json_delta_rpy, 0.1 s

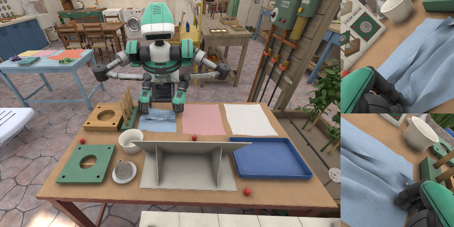R 453 -74 15, 1 3 -100, 98 -22 0, 56, tips 15 11 124, 21 82 125, 4 82 125, -13 83 122, -28 84 109. L 494 117 35, 0 -4 -100, -94 34 -1, 0, tips 14 -42 124, 22 -51 126, 5 -50 125, -13 -47 122, -27 -49 109. Base. Camera 1326 122 696, -77 -4 -63, -2 100 -3

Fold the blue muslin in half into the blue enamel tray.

{"right": {"position": {"x": -1.0, "y": -0.5, "z": -1.7}}, "left": {"grip": 0.01}}
